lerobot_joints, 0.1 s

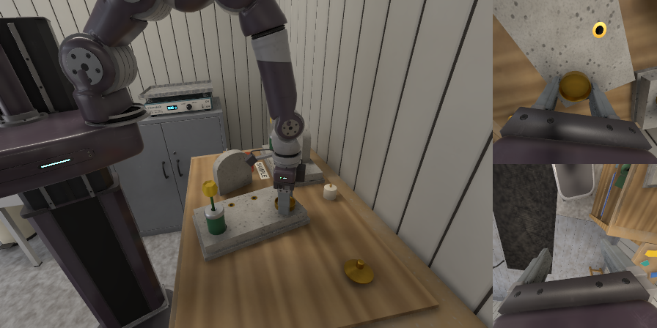R joints -24 7 5 124 0 44 24, 344 -56 348, 0 0 -100, 0 100 0, 94. L joints 61 44 34 89 2 13 -19, 247 517 65, 0 -1 -100, -69 72 0, 55. Torso joints 834. Base. Camera 635 205 460, -78 41 -48, 50 87 -7
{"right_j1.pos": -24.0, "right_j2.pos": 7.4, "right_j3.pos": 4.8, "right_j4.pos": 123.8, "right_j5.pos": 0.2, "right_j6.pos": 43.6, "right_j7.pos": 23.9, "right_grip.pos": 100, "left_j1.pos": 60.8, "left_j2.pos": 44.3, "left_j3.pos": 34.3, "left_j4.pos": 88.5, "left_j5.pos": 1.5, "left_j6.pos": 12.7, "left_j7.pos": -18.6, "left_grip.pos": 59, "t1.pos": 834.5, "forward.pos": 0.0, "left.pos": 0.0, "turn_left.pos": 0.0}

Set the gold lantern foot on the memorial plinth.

{"right_j1.pos": -24.0, "right_j2.pos": 7.4, "right_j3.pos": 4.8, "right_j4.pos": 123.8, "right_j5.pos": 0.2, "right_j6.pos": 43.7, "right_j7.pos": 23.9, "right_grip.pos": 100, "left_j1.pos": 60.8, "left_j2.pos": 44.4, "left_j3.pos": 34.3, "left_j4.pos": 88.4, "left_j5.pos": 1.2, "left_j6.pos": 12.6, "left_j7.pos": -18.2, "left_grip.pos": 73, "t1.pos": 834.3, "forward.pos": -0.1, "left.pos": 0.0, "turn_left.pos": 0.0}
